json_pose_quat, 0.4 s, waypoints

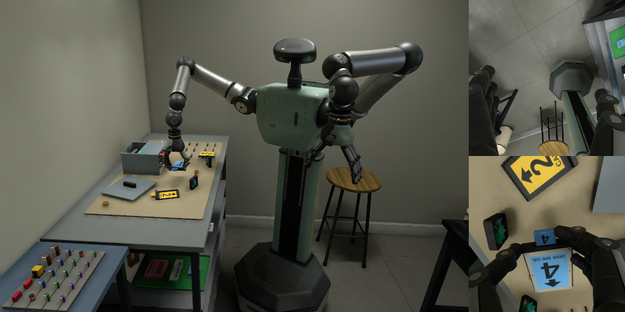R 410 -412 104, 1 -1 -100, 34 -94 1, 65, tips 0 -42 144, 23 18 144, 0 41 147, -23 40 146. L 492 337 333, 0 0 -100, 0 -100 0, 126, tips 0 76 145, 23 -74 147, 0 -74 147, -23 -74 147. Base. Camera 1342 570 718, -76 -53 -39, -58 82 2
{"right": {"position": [0.410, -0.412, 0.104], "rotation": [0.006, 0.985, 0.171, 0.004], "gripper": 0.065, "thumb": [0.000, -0.042, 0.144], "index": [0.023, 0.018, 0.144], "middle": [0.000, 0.041, 0.147], "ring": [-0.023, 0.040, 0.146]}, "left": {"position": [0.492, 0.337, 0.333], "rotation": [0.002, -1.000, 0.001, -0.001], "gripper": 0.126, "thumb": [0.000, 0.076, 0.145], "index": [0.023, -0.074, 0.147], "middle": [0.000, -0.074, 0.147], "ring": [-0.023, -0.074, 0.147]}, "base": [0.000, 0.000, 0.000]}

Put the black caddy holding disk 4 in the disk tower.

{"right": {"position": [0.412, -0.408, 0.106], "rotation": [0.009, 0.985, 0.171, 0.003], "gripper": 0.051, "thumb": [0.000, -0.006, 0.135], "index": [0.023, 0.010, 0.141], "middle": [0.000, 0.013, 0.141], "ring": [-0.023, 0.017, 0.142]}, "left": {"position": [0.496, 0.342, 0.329], "rotation": [0.000, -1.000, 0.000, 0.000]}, "base": [0.059, 0.081, -0.100]}
